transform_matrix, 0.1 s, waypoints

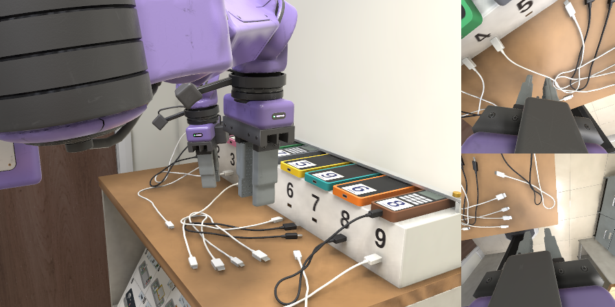R 370 -318 172, 0 0 -100, 0 -100 0, 26. L 467 25 69, 10 -4 -99, -63 -77 -4, 24. Base. Camera 73 -811 387, 45 85 -27, 88 -47 0
right matrix: 1.000 0.003 0.001 0.370 0.003 -1.000 0.001 -0.318 0.001 -0.001 -1.000 0.172; gripper: 0.026
left matrix: 0.769 -0.631 0.104 0.467 -0.631 -0.775 -0.038 0.025 0.104 -0.036 -0.994 0.069; gripper: 0.024
base: 0.000 0.000 0.000

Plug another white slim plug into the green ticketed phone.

right matrix: 1.000 0.006 -0.002 0.370 0.006 -1.000 0.003 -0.317 -0.002 -0.003 -1.000 0.172
left matrix: 0.463 -0.885 0.048 0.418 -0.885 -0.465 -0.029 0.005 0.048 -0.029 -0.998 0.066
